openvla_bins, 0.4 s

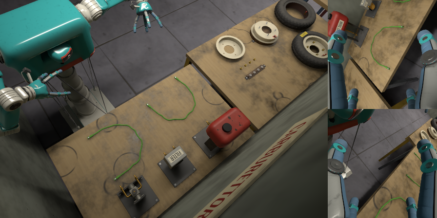R -496 -116 948, 40 -37 83, 79 61 -11, 126, tips 0 -73 123, 72 0 123, 0 72 123, -72 0 123. L -86 -439 1108, 21 94 25, -96 25 -11, 126, tips 0 73 123, 73 0 123, 0 -73 123, -73 0 123. Base. Camera 1164, 9 -42 -90

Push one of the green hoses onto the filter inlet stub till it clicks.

129 129 128 128 128 128 255 128 128 128 128 128 128 128 128 128 128 128 128 129 129 128 128 128 128 255 128 128 128 128 128 128 128 128 128 128 128 128 213 128 127
